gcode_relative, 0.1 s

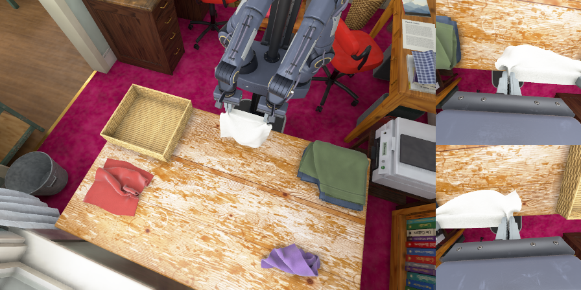R 411 -108 1022, 0 3 -100, 0 -100 -3, 4. L 413 70 1022, 0 -4 -100, 0 -100 4, 4. Base. Camera 935 57 1837, -38 -17 -91, -33 94 -4

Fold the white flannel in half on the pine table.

T1 G91 G1 X0.0 Y0.0 Z0.0 A0.0 B0.0 C0.0 S0.0
T2 G91 G1 X0.5 Y-0.5 Z-0.2 A0.0 B0.0 C0.0 S0.0
